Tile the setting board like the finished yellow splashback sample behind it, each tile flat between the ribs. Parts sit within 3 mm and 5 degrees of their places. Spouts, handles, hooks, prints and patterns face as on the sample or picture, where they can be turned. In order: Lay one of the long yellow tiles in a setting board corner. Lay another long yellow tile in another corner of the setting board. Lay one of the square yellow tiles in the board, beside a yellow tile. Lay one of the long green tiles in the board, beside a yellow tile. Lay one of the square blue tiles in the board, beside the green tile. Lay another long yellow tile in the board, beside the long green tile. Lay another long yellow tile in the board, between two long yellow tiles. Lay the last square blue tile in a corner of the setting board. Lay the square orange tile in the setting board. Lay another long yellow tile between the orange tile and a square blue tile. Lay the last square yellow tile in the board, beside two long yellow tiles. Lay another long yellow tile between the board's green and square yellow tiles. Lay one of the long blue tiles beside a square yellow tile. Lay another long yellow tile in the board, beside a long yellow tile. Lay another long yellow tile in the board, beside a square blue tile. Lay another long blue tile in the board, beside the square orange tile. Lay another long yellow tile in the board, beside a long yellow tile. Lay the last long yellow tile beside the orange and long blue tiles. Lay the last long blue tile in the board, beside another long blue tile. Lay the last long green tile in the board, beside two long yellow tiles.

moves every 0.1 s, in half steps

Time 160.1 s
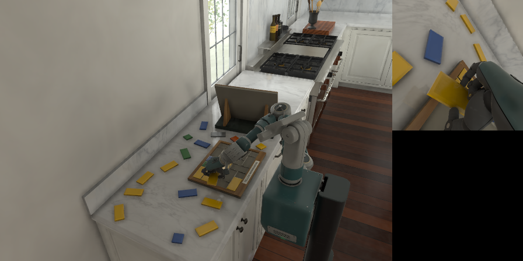C533 R511759536505598517405500531026t516519607i516575607m506545562r490542556l478542551e597692568

R581500559508524495500e602524489
R576508555508522495500e594528484
R565514547507520497500e579526482
R542522530504514498500
R522528513504508498500
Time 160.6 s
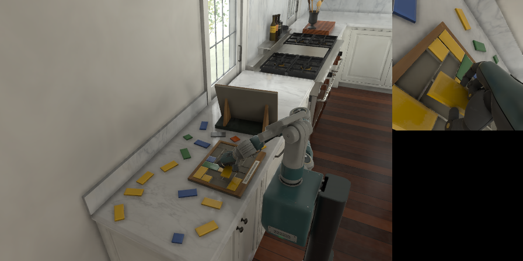C533 R529762549511597520413500548026t516519607i516575607m506545562r490542556l478542551e618698564

R507520504
R503508499
hold
hold
R501508498501500498500
